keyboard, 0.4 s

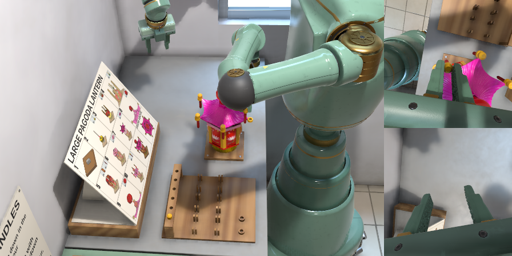R -164 956 1372, -8 96 26, 96 0 29, 50. L 108 987 1089, -4 96 -27, -100 -1 9, 13. Base. Camera 1220, -4 70 71, 100 5 0

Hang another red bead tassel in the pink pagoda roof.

L> d13 r6 w13 e1 x13
